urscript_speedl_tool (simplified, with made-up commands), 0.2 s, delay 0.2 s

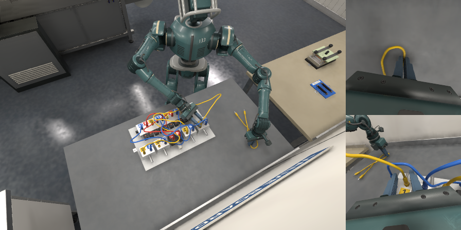R 183 962 498, 73 37 -57, -61 0 -79, 32. L 508 1061 402, 4 98 -17, -98 0 -21, 5. Base. Camera 1955, 1 87 50, 100 -1 0

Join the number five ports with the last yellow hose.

right: speedl(in_tool([0.000, 0.000, 0.000, 0.00, 0.00, 0.00]), a=5)
right: rq_move(181)
left: speedl(in_tool([0.004, 0.008, -0.134, -0.02, 0.16, 0.00]), a=5)
left: rq_move(254)
set_base([0.000, 0.000, 0.00])
